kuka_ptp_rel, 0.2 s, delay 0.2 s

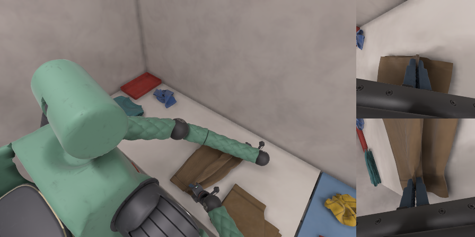R joints 8 56 -60 127 47 -27 62, 423 -93 41, 24 76 -60, 0 -62 -79, 5. L joints 57 -11 -88 49 16 -105 53, 846 -174 49, 41 68 -61, 0 -66 -75, 3. Torso joints 862. Base. Camera 17 -349 1124, 51 45 -73, 66 -75 0

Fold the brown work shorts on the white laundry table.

R: PTP_REL {A1 0.04, A2 0.04, A3 -0.03, A4 -0.01, A5 0.09, A6 0.05, A7 -0.04}
R: GRIP(0.0)
L: GRIP(0.8)
